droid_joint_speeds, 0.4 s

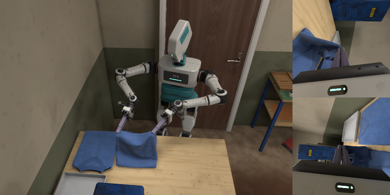R joints 100 38 -104 88 26 -52 -11, 761 -221 238, 94 -6 -32, -33 -9 -94, 4. L joints 100 28 -102 96 22 -43 8, 695 6 251, 88 -38 -27, 33 9 94, 3. Torso joints 296. Base. Camera 1670 354 1387, -72 -29 -63, -35 93 -3

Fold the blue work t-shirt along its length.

[-0.28, 0.27, 0.01, 0.47, -0.67, -0.17, 0.46, 0.98, -0.33, 0.04, 0.02, 0.37, -0.66, -0.39, 0.27, 1.00, 0.001, 0.000, 0.000, 0.000]
